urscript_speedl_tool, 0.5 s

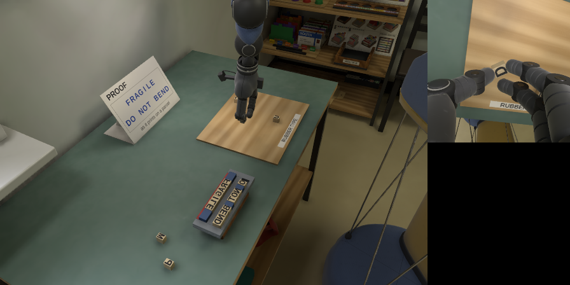R 70 681 903, -2 99 12, 31 -10 94, 9, tips 0 -17 175, 15 19 178, -15 9 175. Camera 797, -3 66 75, 100 4 0

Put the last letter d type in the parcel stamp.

speedl(in_tool([-0.069, -0.257, -0.037, -0.06, 0.23, -1.15]), a=5)
rq_move(255)
set_thumb([0.000, 0.000, 0.000])
set_index([0.000, 0.000, 0.000])
set_middle([0.000, 0.000, 0.000])
